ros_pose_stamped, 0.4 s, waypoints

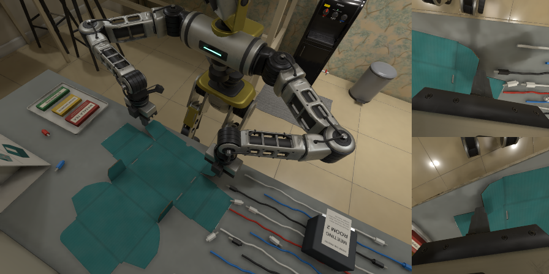R 373 -119 904, 0 -1 -100, 1 100 -1, 0. L 377 237 903, 0 1 -100, 1 100 1, 0. Base. Camera 684 328 1579, -49 -26 -83, -57 82 8
right_pose: {position: {x: 0.3728, y: -0.1188, z: 0.9037}, orientation: {x: 0.007, y: 1.000, z: -0.005, w: 0.000}}
right_gripper: {position: 0.0000}
left_pose: {position: {x: 0.3768, y: 0.2374, z: 0.9034}, orientation: {x: -0.005, y: -1.000, z: -0.007, w: 0.001}}
left_gripper: {position: 0.0000}
base: {forward: 0.0000, left: 0.0000, turn_left: 0.000}

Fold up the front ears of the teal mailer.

right_pose: {position: {x: 0.3733, y: -0.1300, z: 0.8976}, orientation: {x: 0.006, y: 1.000, z: -0.001, w: 0.000}}
right_gripper: {position: 0.0002}
left_pose: {position: {x: 0.3777, y: 0.2489, z: 0.8983}, orientation: {x: -0.007, y: -1.000, z: -0.002, w: 0.001}}
left_gripper: {position: 0.0002}
